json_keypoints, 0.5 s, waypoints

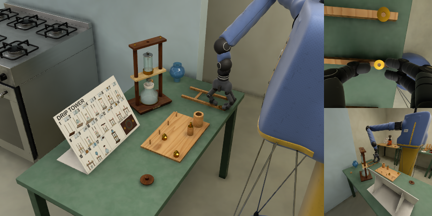R 471 -408 22, -1 0 -100, -100 5 1, 31, tips 0 -28 158, 15 26 160, -15 26 160. Base. Camera 11 1191 1136, 38 -73 -57, -89 -46 0
{"arm": {"points": [472.0, -408.4, 141.6, 496.6, -409.4, 21.4, 445.3, -406.9, 21.8], "thumb": [0.0, -27.9, 158.4], "index": [15.2, 25.6, 160.0], "middle": [-15.2, 26.4, 160.0]}, "base": [0.0, 0.0, 0.000]}

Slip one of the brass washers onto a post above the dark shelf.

{"arm": {"points": [471.2, -407.7, 134.4, 496.0, -408.7, 14.2, 444.4, -406.1, 14.6], "thumb": [0.0, -27.8, 158.2], "index": [15.2, 26.1, 159.9], "middle": [-15.2, 25.6, 159.9]}, "base": [-0.1, 0.8, 0.000]}
